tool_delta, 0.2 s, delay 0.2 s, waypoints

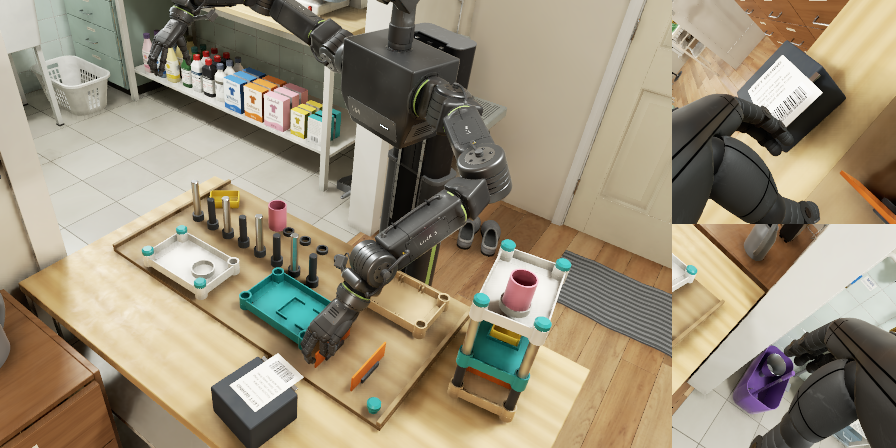R -395 616 1463, 0 100 0, -60 0 -80, 81, tips 13 -10 103, 18 89 104, 3 90 105, -11 90 102, -24 88 86. L 25 859 732, 0 100 0, 76 0 65, 49, tips 13 -8 104, 20 -70 105, 5 -70 105, -9 -34 55, -18 -33 50. Base. Camera 1796, 3 61 80, 100 -6 0

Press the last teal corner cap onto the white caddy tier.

R500500500500500502500 L396524518500500487501t500501500i501500500m500500500r500500500l501500499 B500500500
